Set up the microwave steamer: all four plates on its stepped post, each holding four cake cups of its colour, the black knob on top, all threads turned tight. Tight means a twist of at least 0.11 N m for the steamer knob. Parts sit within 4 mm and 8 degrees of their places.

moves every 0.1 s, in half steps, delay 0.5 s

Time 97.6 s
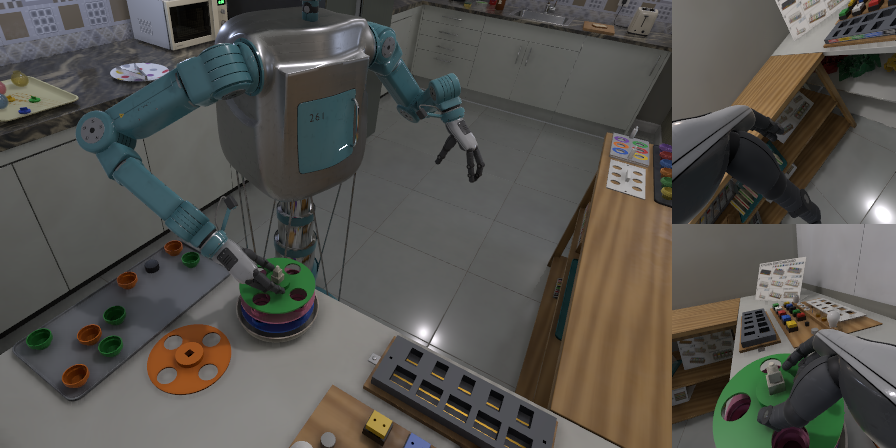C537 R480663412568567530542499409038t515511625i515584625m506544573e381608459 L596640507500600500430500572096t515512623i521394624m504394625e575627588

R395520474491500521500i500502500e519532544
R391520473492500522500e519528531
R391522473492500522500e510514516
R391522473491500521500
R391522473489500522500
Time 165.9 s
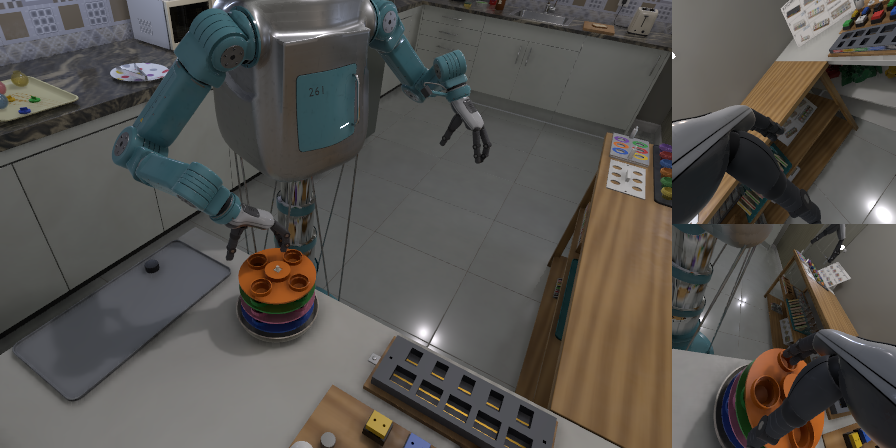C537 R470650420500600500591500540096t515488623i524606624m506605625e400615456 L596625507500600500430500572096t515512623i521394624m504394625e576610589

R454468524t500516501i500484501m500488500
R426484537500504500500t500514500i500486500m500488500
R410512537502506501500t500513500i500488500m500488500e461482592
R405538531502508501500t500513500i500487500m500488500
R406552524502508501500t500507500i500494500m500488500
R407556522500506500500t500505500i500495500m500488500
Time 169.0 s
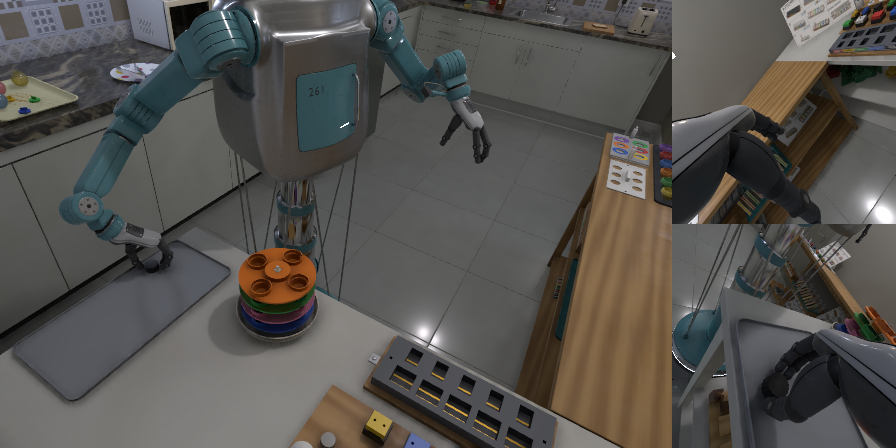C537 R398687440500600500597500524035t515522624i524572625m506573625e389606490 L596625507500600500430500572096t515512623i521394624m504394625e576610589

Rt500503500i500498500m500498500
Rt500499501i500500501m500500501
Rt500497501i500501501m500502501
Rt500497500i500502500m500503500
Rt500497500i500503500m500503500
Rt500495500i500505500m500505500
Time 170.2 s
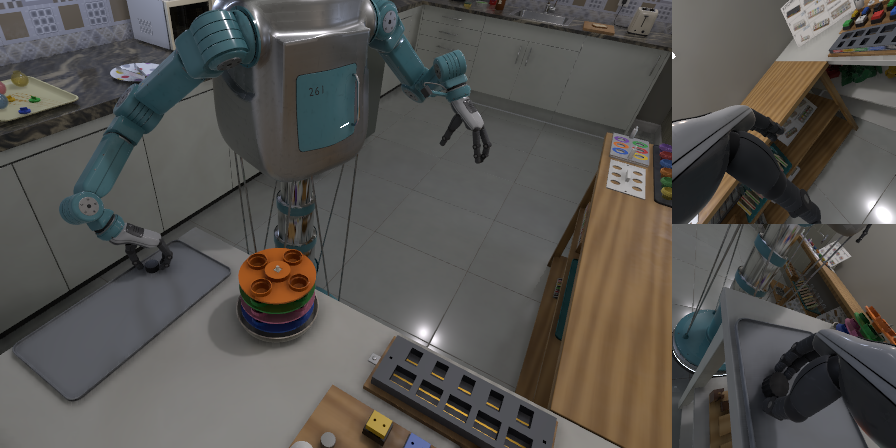C537 R397687440500600500597500524038t515520625i524574626m506573626e389606490 L596625507500600500430500572096t515512623i521394624m504394625e576610589

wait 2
R500494500
R500480500
R500470500
R500470500
R500478500
hold
R500498500
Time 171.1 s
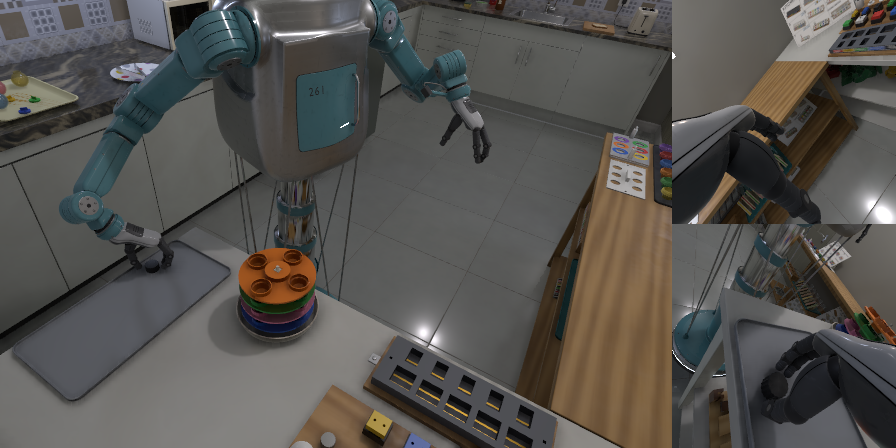C537 R397686440500600500597500524045t515517625i524577626m507577626e389605490 L596625507500600500430500572096t515512623i521394624m504394625e576610589

hold
hold
R500512500
R500526500t500505500i500496500m500497500
R500532500t500507500i500494500m500495500
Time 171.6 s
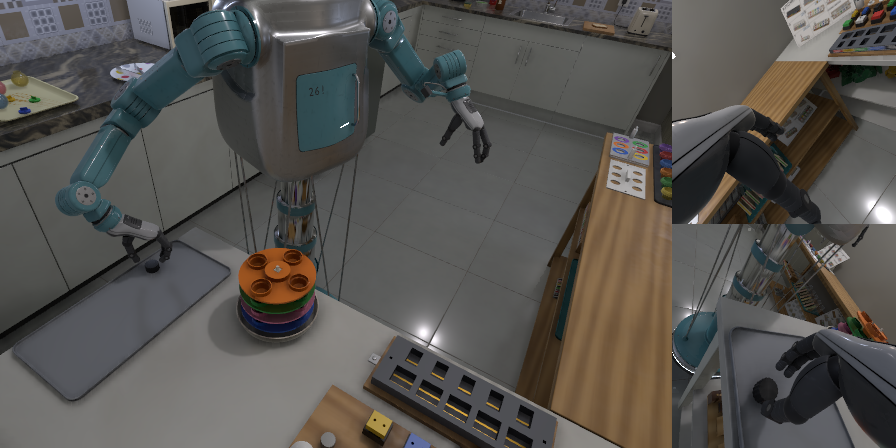C537 R398681440500600500597500524045t515517625i524577626m507577626e387603492 L596625507500600500430500572096t515512623i521394624m504394625e576610589

R502528501m500494500
R502516501t500505500i500494500m500494500
R500506500t500504500i500495500m500494500
Rt500503499i500498499m500498499
Rt501507498i499497499m500498499
Rt501511497i499495498m500497498
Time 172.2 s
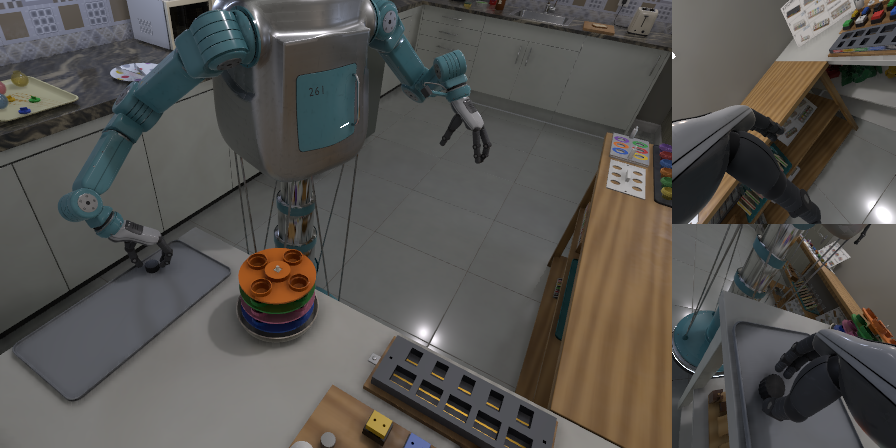C537 R398686440500600500597500524036t515522625i524572626m507574626e388605491 L596625507500600500430500572096t515512623i521394624m504394625e576610589

Ri499495499
Ri499494499m500496499
R500486500
R500464500500496500500
R517448495500488500500
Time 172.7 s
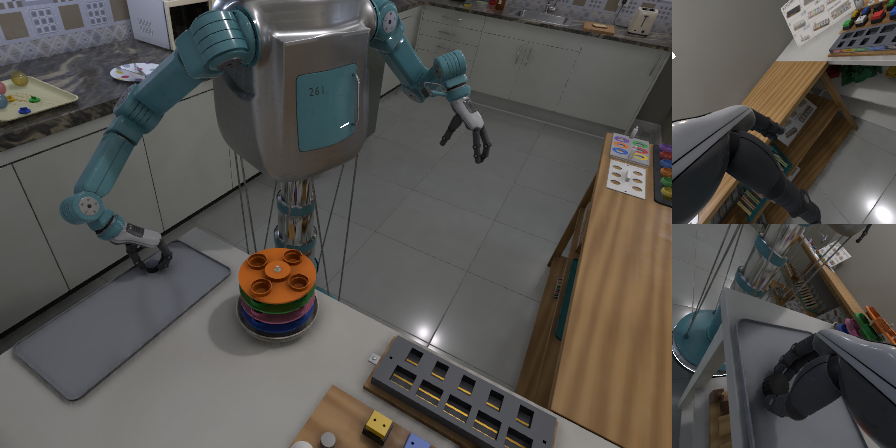C537 R398687440500600500597500524028t515526624i524569625m506569625e389605490 L596625507500600500430500572096t515512623i521394624m504394625e576610589

R547446484500480500500e493492496
R576450474500472500500
R589452470501468498500
R596454468501466498500
R599454467500466500500
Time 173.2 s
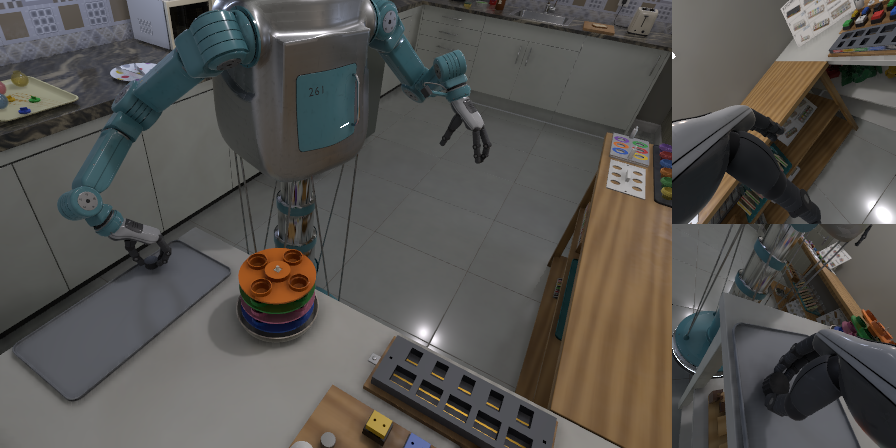C537 R398683440500600500597500526027t515526624i524569625m506569625e388604491 L596625507500600500430500572096t515512623i521394624m504394625e576610589

R599452467500466500500
R599452467501466498500
R599452467501466498500
R600452466501466498500
R600452466501466498500e524494382
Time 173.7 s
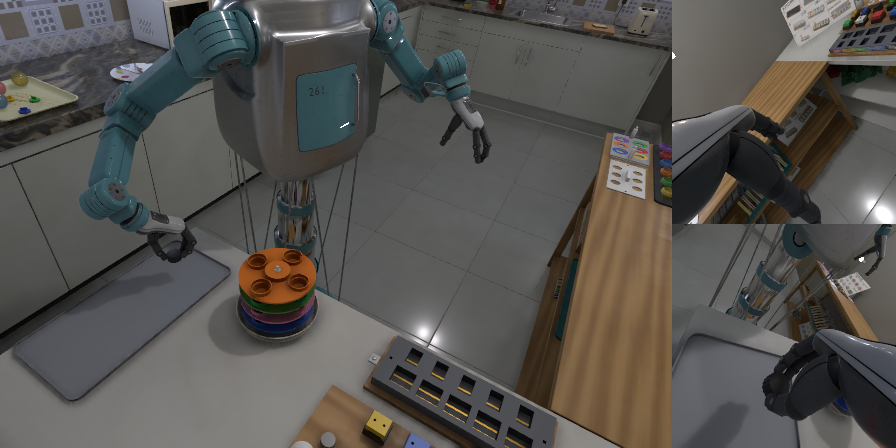C537 R419670433499600500586501550027t515526624i524569625m506569625e386603485 L596625507500600500430500572096t515512623i521394624m504394625e576610589

R599452467501466498500e533488377
R599454467500468497500e548488382
R599454467500468497500e559480380
R592456469501466498500e569482394
R577460472501464498500e572484412
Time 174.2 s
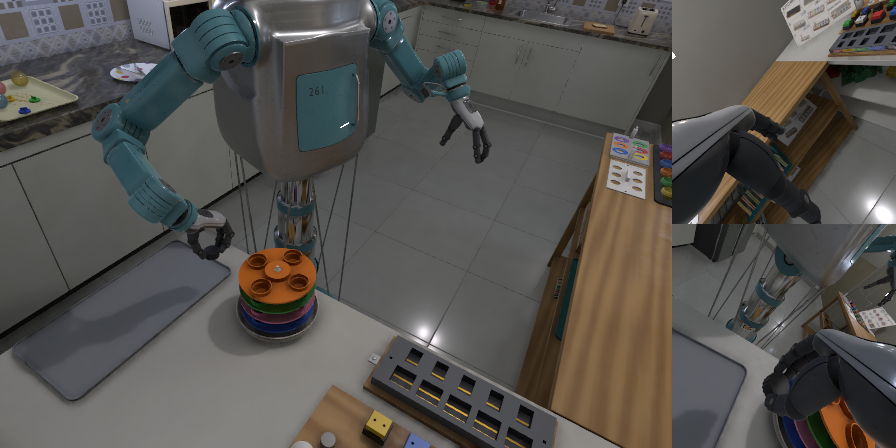C537 R445657425499600500567500574027t515526624i524569625m506569625e389607462 L596625507500600500430500572096t515512623i521394624m504394625e576610589

R569476476500466497500e573486430
R566498479500468497500e572490443
R555518483501474498500e563494458
R532532490500484500500e538500479
R511530496498492499500
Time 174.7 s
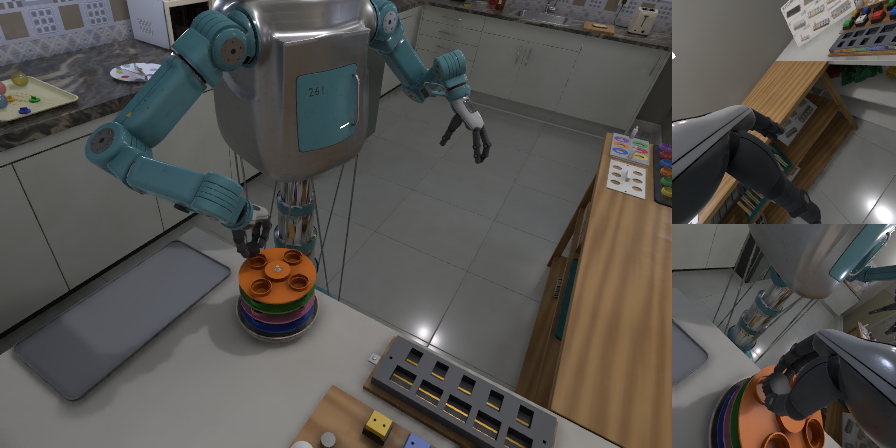C537 R469645417499600500541500591027t515526624i524569625m506569625e402602431 L596625507500600500430500572096t515512623i521394624m504394625e576610589

R500518500
hold
hold
hold
R500502500
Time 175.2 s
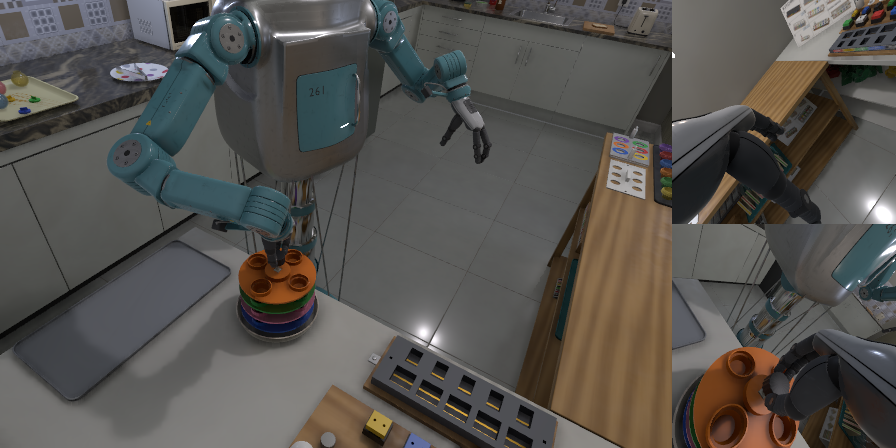C537 R482648412499600501520500598027t515526624i524569625m506569625e418600418 L596625507500600500430500572096t515512623i521394624m504394625e576610589

R501506498
R501508498
R501508498
R500510500
R499510502
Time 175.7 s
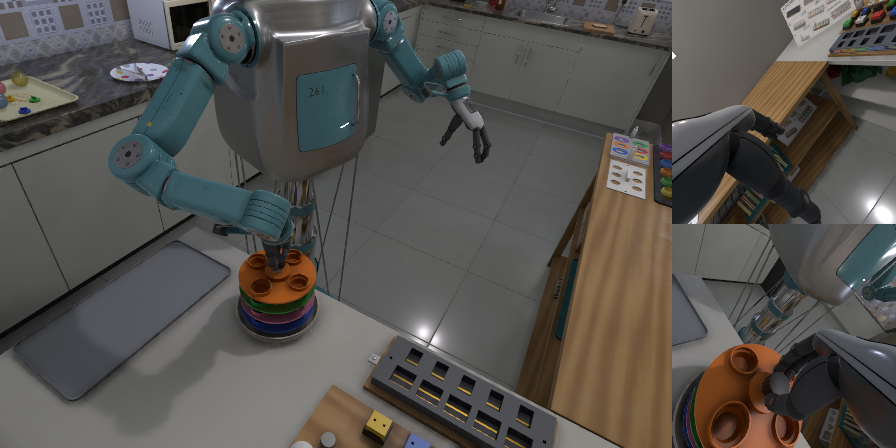C537 R482649412500600500519500598027t515526624i524569625m506569625e418601418 L596625507500600500430500572096t515512623i521394624m504394625e576610589

R500510500
hold
hold
R500500500
hold
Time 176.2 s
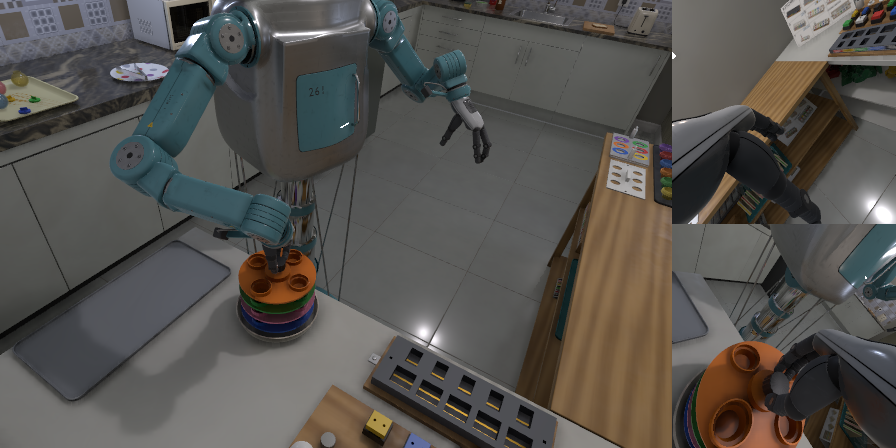C537 R482651412500600500519500598027t515526624i524569625m506569625e419602419 L596625507500600500430500572096t515512623i521394624m504394625e576610589

hold
Rt499509498
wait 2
R501502498500546500500
R501502498500592500500
R500500500500614500500
R500502500500616500500
R501502498500616500500e419480558
R501502498498616499500
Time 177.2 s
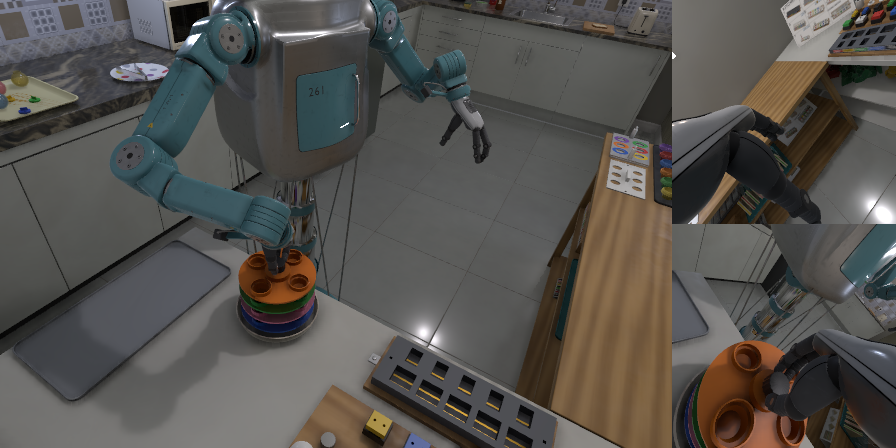C537 R482652412500600500519500598027t515527624i524569625m507569625e419602419 L596625507500600500430500572096t515512623i521394624m504394625e576610589

R501502498498616499500e453522580
R503502500498614499500e479560599
R504502498498616499500t502510498
R503502497498618499500e545604625
R503502497498618499500
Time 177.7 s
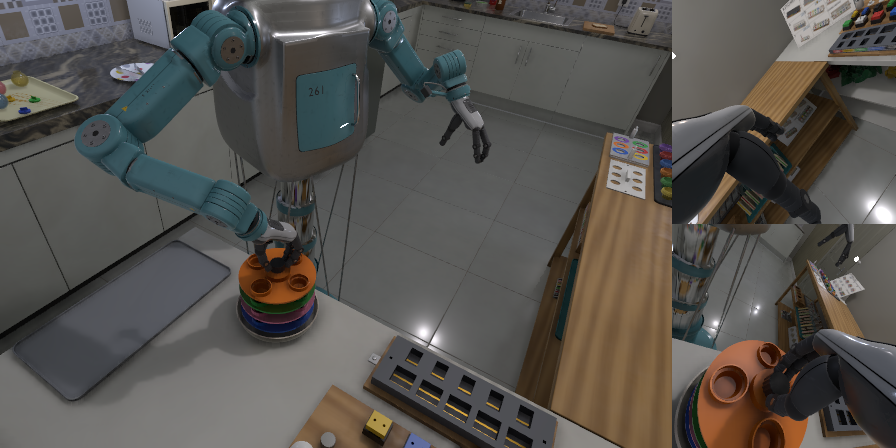C537 R482652412499600500590501544027t514526624i524569625m507568625e399597429 L596625507500600500430500572096t515512623i521394624m504394625e576610589

R503502497498618499500
R503502497499618502500
R501502498499618502500t501508498i500497499m500499499e628562561
R503502500499616502500t500503500i500499500m500499500e607538505
R503500497499602502500t500499500i500501500m500501500e587524478
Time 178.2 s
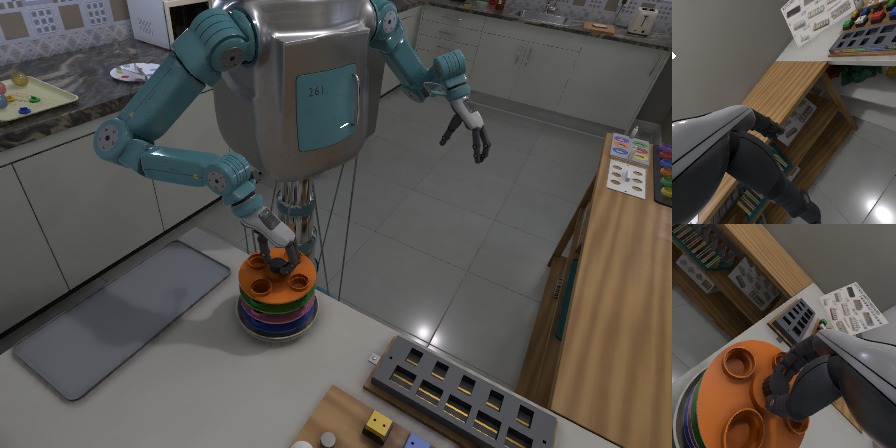C537 R482652412499600501584501446027t514525624i524567625m507567625e396612455 L596624507500600500430500572096t515512623i521394624m504394625e576610589

R501500496499526502500i500502500m500501500
R501502498500442500500t501499500i500503500m500502500
R497502500500394500500t501499500i500503500m500503500
R497500500500384500500t501496499i500506500m500506500
R500498500501384498500t501494499i500506500m500507500
